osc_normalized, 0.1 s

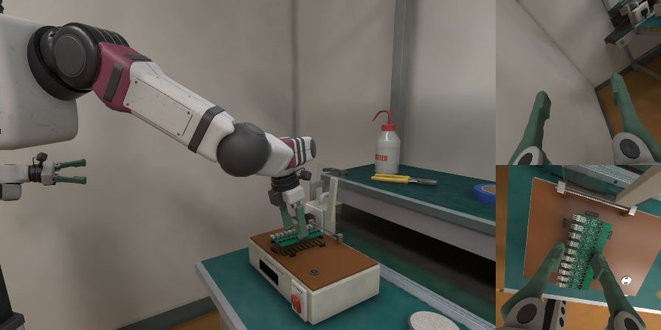R 363 -492 127, 14 -16 -98, -71 -70 1, 47. L 466 305 233, 72 -69 -11, -67 -63 -40, 100. Camera -342 -609 458, 93 31 -22, 31 -95 -5

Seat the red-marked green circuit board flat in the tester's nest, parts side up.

[0.000, 0.000, 0.000, 0.000, 0.000, 0.000, 0.13, 0.000, 0.000, 0.000, 0.000, 0.000, 0.000, -1.00]
